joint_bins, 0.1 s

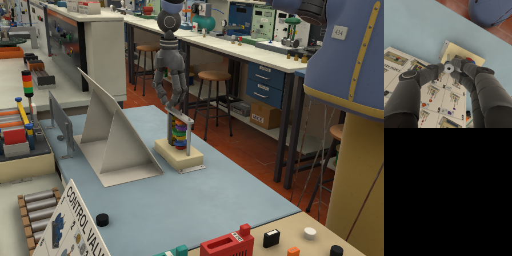R joints 114 49 -118 118 -75 10 45, 667 -294 185, -1 0 -100, -36 93 0, 13, tips 0 -19 176, 15 16 178, -15 16 178. Torso joints 698. Base. Camera 1208 800 567, -47 -80 -37, -87 49 3

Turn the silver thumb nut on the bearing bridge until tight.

129 129 128 128 129 128 164 1 128 128 128 128 128 128 128 128 128 128 128 128 128
